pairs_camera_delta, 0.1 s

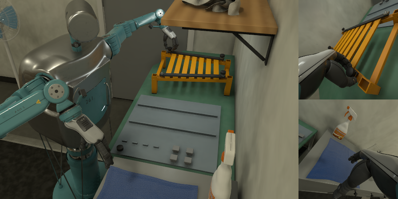R -164 166 800, 1 82 57, 80 33 -50, 96, tips 15 -12 123, 21 106 124, 4 106 125. L 137 -341 1733, 1 82 57, -81 -32 49, 34, tips 15 -22 124, 24 -71 125, 6 -72 125. Base. Camera 852, -1 -82 -57

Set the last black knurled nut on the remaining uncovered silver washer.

R: position x=+0 y=+0 z=+0 index index_x=+0 index_y=+0 index_z=+0 | L: position x=+0 y=-2 z=-2 grip=+2 thumb thumb_x=+0 thumb_y=+2 thumb_z=+0 index index_x=+0 index_y=-2 index_z=+0 middle middle_x=+0 middle_y=-1 middle_z=+0
